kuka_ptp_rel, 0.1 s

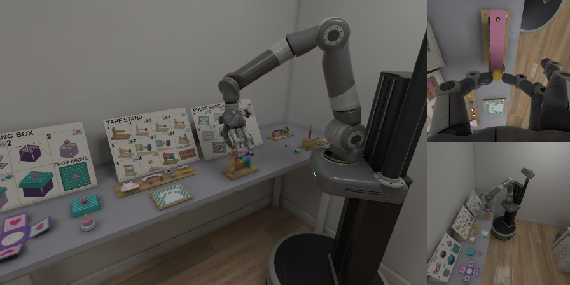R joints -22 14 -25 111 -9 71 -161, 515 20 150, -6 6 -100, -69 72 8, 17, tips 0 -23 158, 30 94 176, 0 17 161, -30 95 176. Torso joints 657. Base. Camera 370 975 583, 22 -89 -39, -97 -23 -1

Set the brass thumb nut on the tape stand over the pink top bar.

PTP_REL {A1 -0.03, A2 0.08, A3 0.09, A4 -0.07, A5 0.03, A6 -0.03, A7 0.13}
GRIP(1.9)
